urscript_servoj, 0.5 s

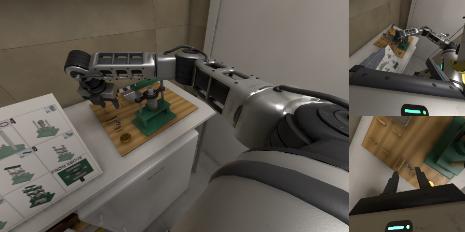R joints 86 23 -86 78 -117 89 97, 587 -135 142, 35 -19 -92, -66 -74 -10, 45. L joints 108 59 -42 90 -48 94 -12, 356 215 558, 26 -83 -49, -96 -29 0, 110. Torso joints 467. Base. Head -42 43. Camera 102 -55 465, 54 -49 -68, -67 -74 0
servoj([1.5095, 0.3997, -1.4982, 1.3585, -2.0414, 1.5540, 1.6994]) # right
rq_move(151) # right
servoj([1.8843, 1.0350, -0.7406, 1.5774, -0.8364, 1.6332, -0.2038]) # left
rq_move(0) # left
set_torso([0.467])
set_base([0.000, 0.000, 0.0000])
set_head([-0.7320, 0.7495])

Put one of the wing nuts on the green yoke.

servoj([1.4138, 0.3188, -1.6343, 1.3329, -2.2122, 1.4868, 1.7205]) # right
set_base([0.000, 0.000, 0.0002])
